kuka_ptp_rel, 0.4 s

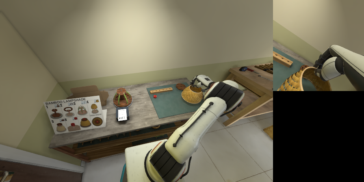R joints 62 50 72 67 61 -128, 616 -581 193, 49 -2 -87, 87 -6 49, 0, tips 21 55 176, 34 72 178, 9 73 177, -14 57 87, -30 57 78. Torso joints 573. Base. Camera 21 137 823, 69 -14 -71, -19 -98 0

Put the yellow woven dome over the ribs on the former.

PTP_REL {A1 -7.09, A2 -5.05, A3 5.09, A4 -1.86, A5 1.38, A6 0.89}
SET_ring({ring_x -0.8, ring_y 1.2, ring_z -4.3})
SET_little({little_x -0.7, little_y 1.2, little_z -3.3})
